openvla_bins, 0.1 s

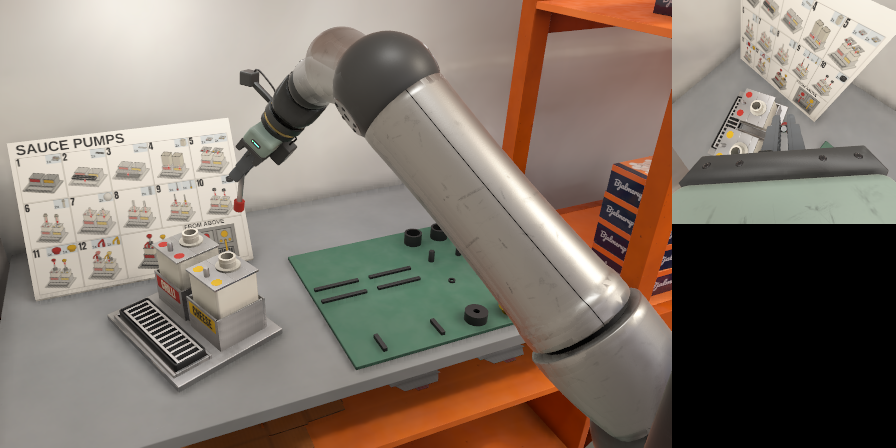R -167 -91 1011, -60 55 58, 38 -44 81, 8. Camera 1458, -1 -88 -48

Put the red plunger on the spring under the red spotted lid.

112 134 122 130 122 127 0
